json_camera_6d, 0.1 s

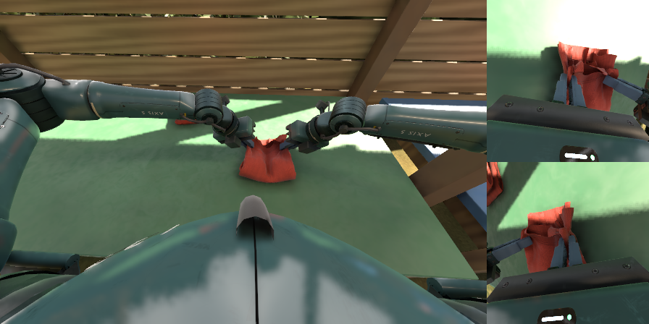R 136 -50 529, -41 23 88, 91 18 37, 6. L 18 -59 535, 46 30 84, 89 -7 -46, 6. Base. Head 3 52. Camera 437, 0 -62 -78
{"right": {"position": [0.136, -0.050, 0.529], "rotation": [0.077, -0.956, 0.283, 0.910, 0.184, 0.371], "gripper": 0.006}, "left": {"position": [0.018, -0.059, 0.535], "rotation": [0.079, -0.951, 0.297, 0.886, -0.070, -0.459], "gripper": 0.006}, "base": [0.000, 0.000, 0.000], "head": [0.050, 0.901]}

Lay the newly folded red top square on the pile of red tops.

{"right": {"position": [0.139, -0.051, 0.528], "rotation": [0.077, -0.956, 0.282, 0.910, 0.183, 0.371], "gripper": 0.007}, "left": {"position": [0.016, -0.059, 0.535], "rotation": [0.079, -0.951, 0.297, 0.886, -0.070, -0.459], "gripper": 0.007}, "base": [0.000, 0.000, 0.000], "head": [0.051, 0.901]}
